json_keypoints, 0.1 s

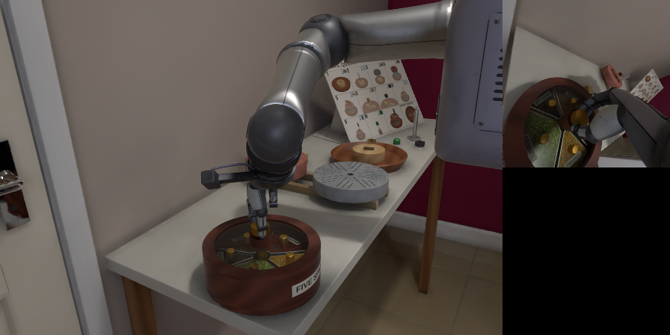R 354 94 99, 0 0 -100, 65 -76 -1, 23, tips 13 21 104, 20 56 105, 5 56 105, -8 36 47. Base. Camera 30 567 418, 54 -76 -36, -83 -56 -5
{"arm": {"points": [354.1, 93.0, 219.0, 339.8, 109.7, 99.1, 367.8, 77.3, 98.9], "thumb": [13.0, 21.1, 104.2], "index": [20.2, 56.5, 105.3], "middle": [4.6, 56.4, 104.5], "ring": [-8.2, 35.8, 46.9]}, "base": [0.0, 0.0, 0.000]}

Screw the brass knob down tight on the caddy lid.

{"arm": {"points": [353.6, 93.5, 220.2, 345.8, 104.8, 100.2, 362.2, 82.5, 100.2], "thumb": [14.0, 28.1, 103.2], "index": [19.2, 53.5, 104.3], "middle": [5.6, 53.4, 103.6], "ring": [-8.1, 35.1, 47.5]}, "base": [0.1, -0.1, 0.000]}
